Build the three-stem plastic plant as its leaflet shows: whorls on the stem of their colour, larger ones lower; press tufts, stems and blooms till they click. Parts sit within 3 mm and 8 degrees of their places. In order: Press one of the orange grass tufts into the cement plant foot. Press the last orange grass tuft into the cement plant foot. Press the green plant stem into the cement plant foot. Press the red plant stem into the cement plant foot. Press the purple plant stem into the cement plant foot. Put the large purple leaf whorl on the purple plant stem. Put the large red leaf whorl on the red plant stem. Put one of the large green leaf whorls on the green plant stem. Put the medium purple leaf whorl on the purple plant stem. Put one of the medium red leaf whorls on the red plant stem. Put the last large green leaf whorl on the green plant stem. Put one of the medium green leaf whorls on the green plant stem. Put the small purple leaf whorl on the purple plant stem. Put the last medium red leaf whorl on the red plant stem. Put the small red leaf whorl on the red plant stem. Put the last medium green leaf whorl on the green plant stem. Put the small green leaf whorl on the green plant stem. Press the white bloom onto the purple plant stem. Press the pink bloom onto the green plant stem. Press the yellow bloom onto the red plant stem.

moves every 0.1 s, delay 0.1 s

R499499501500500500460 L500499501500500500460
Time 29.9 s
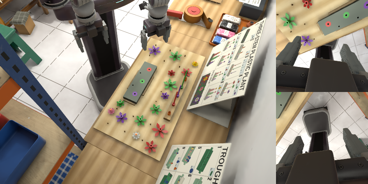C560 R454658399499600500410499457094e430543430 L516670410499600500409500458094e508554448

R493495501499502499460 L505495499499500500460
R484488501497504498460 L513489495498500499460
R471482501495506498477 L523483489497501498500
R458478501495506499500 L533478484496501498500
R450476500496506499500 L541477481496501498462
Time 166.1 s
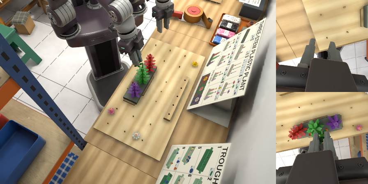C560 R499665384521597486450498413012e436587432 L530687451507599488419499442032e494581495

R510508512501493499500
R503508504
hold
hold
hold
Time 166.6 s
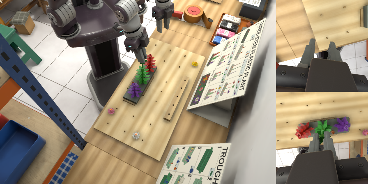C560 R503668388523597488457499410012e438588433 L530687451507599488419499442032e494581495

R499501500500498500500
R500502500500496500500
R500502500500496500500
R499502501
R499504501
R499505501
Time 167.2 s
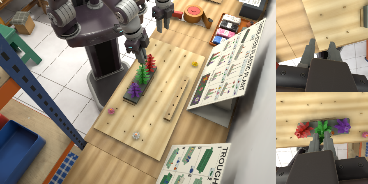C560 R503669388523597490461499408012e438588432 L530687450507599488419499442032e494581495

hold
R499501500
hold
hold
R499510500
R499521500
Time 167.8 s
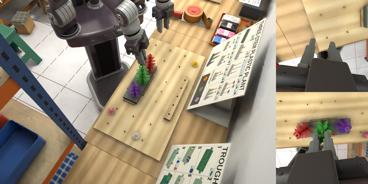C560 R503671388523597490461499408012e439589432 L530687451507599488419499442032e494581495

R499520501
R499510501500500500520
R499503501
hold
hold
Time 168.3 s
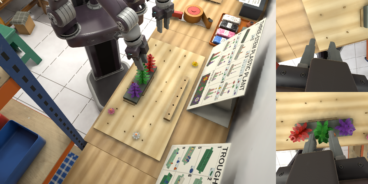C560 R503678388523597490461500408031e441590430 L530687450507599488419499442032e494581495

hold
hold
R499487498
R498475495
R497471484
R495477471500501500500
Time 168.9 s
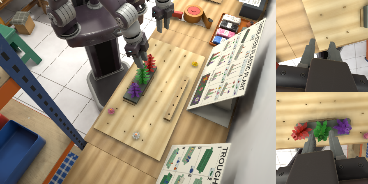C560 R503673387523597490461500408032e440589431 L530687450507599488419499442032e494581495

R494493459500506499500
R493510451499511498500
R493522449498513498500
R493527450498513497500
R493531452497514497500
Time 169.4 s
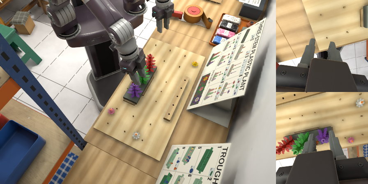C560 R499674363524596486448500415032e441594421 L530687450507599488419499442032e494581495

R493532453497514498500
R493533454497514498500
R494533455497514497500
R494533455497514497500
R493532457497514498500
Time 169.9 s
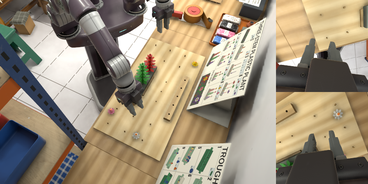C560 R496691338523595477429500430032e446607405 L530687450507599488419499442032e494581495

R494526464496514498500
R496519473496513498500
R498510485497508499500
hold
hold
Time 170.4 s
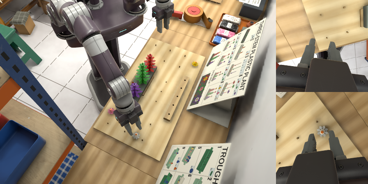C560 R493702324519593469416499445032e448620395 L530687450507599488419499442032e494581496

hold
hold
hold
R500500502
hold
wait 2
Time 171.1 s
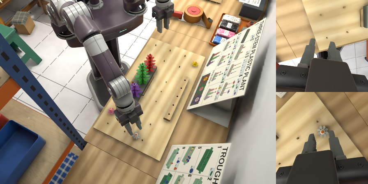C560 R494702324520593468416499445032e448620396 L530687450507599488419499442032e494581496

R501507498
R503515495
R503518495
R502515496
R501510498
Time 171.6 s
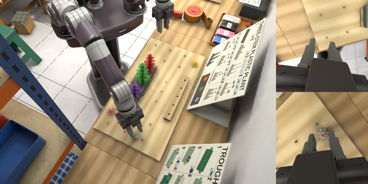C560 R495707322519593468416499445032e450624394 L530687450507599488419499442032e494581496

R501505499
R500502500
hold
hold
R499499500500500500468
